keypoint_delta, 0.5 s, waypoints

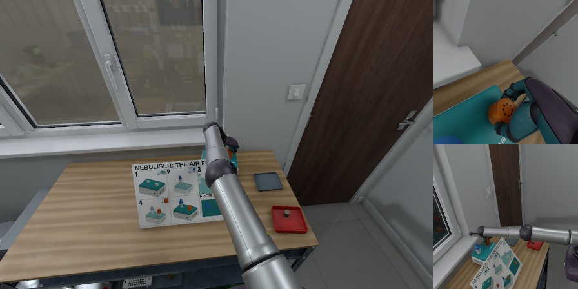R 68 713 781, 0 100 0, 88 0 47, 39, tips 14 19 124, 24 73 125, 5 73 125, -10 42 56, -22 41 51. Base. Camera 1693, 0 64 77, 100 0 0

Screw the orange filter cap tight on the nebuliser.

R501499500497500469500501529t500490500i500510500m501510500r500499504l500499503 B500500500
